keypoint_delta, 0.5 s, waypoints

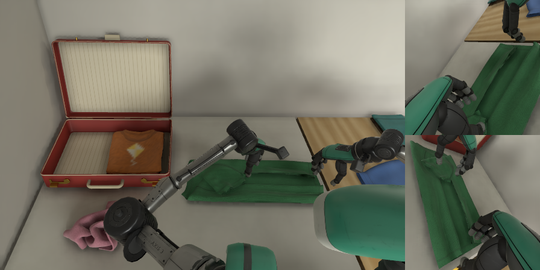R 394 690 636, 1 100 0, -66 0 75, 42, tips 15 18 125, 21 76 126, 4 75 125, -13 76 122, -28 78 109. L 175 683 659, 0 100 -1, -47 -1 -88, 42, tips 15 -18 124, 21 -75 125, 4 -76 125, -13 -76 122, -28 -78 109. Base. Camera 769, 2 65 76, 100 -4 0

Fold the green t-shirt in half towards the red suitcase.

R496517482519500524478499480t500500500i500499500m500500500r500500500l499499500 L631517547472502526532500477t500500500i500500500m500501500r500500500l500501500 B500500500
